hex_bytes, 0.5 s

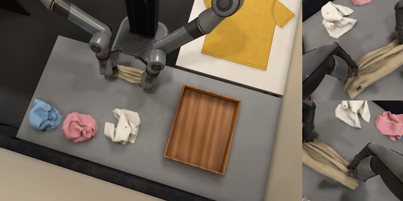R -187 1112 395, 25 92 29, -23 35 -91, 0, tips 16 39 124, 24 52 125, 6 51 124, -13 48 121. L -35 1114 344, -6 92 38, 30 -34 89, 0, tips 16 -39 124, 24 -52 125, 6 -51 125, -13 -48 121. Base. Camera 1165, 0 98 20, 100 0 0

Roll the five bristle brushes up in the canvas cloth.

80472883E83980D804FFF8008008008008008008008008008008008007FC8FB8457C57F27EFFF0800800800800800800800800800800800800800800800
